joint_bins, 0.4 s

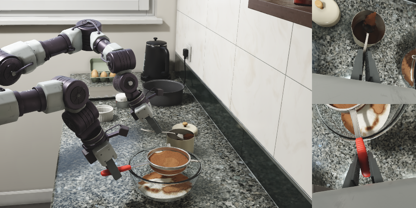R joints 94 -15 -90 68 -66 -4 -72, 512 254 84, 17 39 -91, 91 -42 0, 22. L joints -10 100 -1 114 -61 -25 -27, 439 576 78, 42 35 -84, 64 -76 0, 9. Torso joints 738. Camera 1146 -459 669, -54 76 -36, 81 58 2

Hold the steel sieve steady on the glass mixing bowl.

128 128 128 128 128 128 128 0 167 136 62 157 166 77 132 0 127
